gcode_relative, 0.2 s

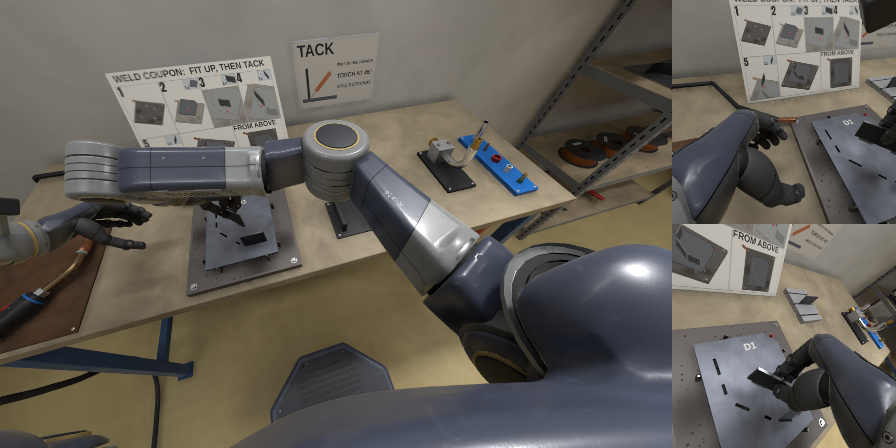R 490 124 104, 2 1 -100, 64 -77 1, 0, tips 15 39 124, 24 52 126, 5 54 125, -10 43 56, -22 42 51. L 490 303 105, 2 -60 -80, -100 -4 0, 64, tips 15 -7 124, 21 -86 126, 4 -86 125, -12 -87 122, -27 -89 109. Base. Camera 103 -19 511, 56 -17 -81, -29 -96 0

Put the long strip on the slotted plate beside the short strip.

T1 G91 G1 X-8.1 Y10.5 Z-13.2
T2 G91 G1 X0.0 Y0.0 Z0.0 A0.0 B0.0 C0.0 S64.1
